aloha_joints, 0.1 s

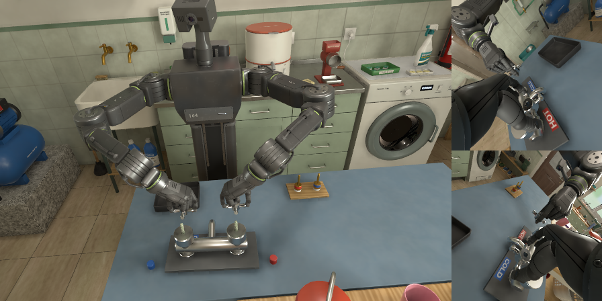R joints 89 34 -90 80 116 -63 -50, 558 -74 133, 1 0 -100, 2 100 0, 37, tips 13 5 105, 12 72 106, 5 37 53, -8 35 48, -18 35 43. L joints 97 34 -101 80 127 -59 -56, 557 79 138, 1 0 -100, 1 100 0, 37, tips 12 -6 105, 12 -73 105, 5 -38 53, -8 -34 48, -18 -34 43. Torso joints 680. Base. Camera 1136 67 735, -82 -1 -57, 3 100 -6
[1.684, 0.598, -1.764, 1.392, 2.208, -1.037, -0.982, 0.46, 0.012, -0.006, 0.105, 0.012, -0.073, 0.105, 0.005, -0.038, 0.053, -0.008, -0.034, 0.048, -0.018, -0.034, 0.043, 1.558, 0.599, -1.577, 1.398, 2.033, -1.098, -0.875, 0.46, 0.013, 0.005, 0.105, 0.012, 0.072, 0.106, 0.005, 0.037, 0.053, -0.008, 0.035, 0.048, -0.018, 0.035, 0.043, 0.680, 0.000, 0.000, 0.000]

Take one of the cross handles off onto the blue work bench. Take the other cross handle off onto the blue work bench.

[1.621, 0.665, -1.833, 1.549, 2.147, -0.889, -0.959, 0.27, 0.013, -0.022, 0.103, 0.013, -0.057, 0.104, 0.005, -0.038, 0.052, -0.009, -0.035, 0.047, -0.018, -0.035, 0.043, 1.469, 0.673, -1.620, 1.558, 1.952, -0.972, -0.832, 0.27, 0.013, 0.021, 0.104, 0.014, 0.056, 0.104, 0.005, 0.037, 0.053, -0.009, 0.036, 0.047, -0.018, 0.034, 0.043, 0.680, 0.000, 0.000, 0.000]
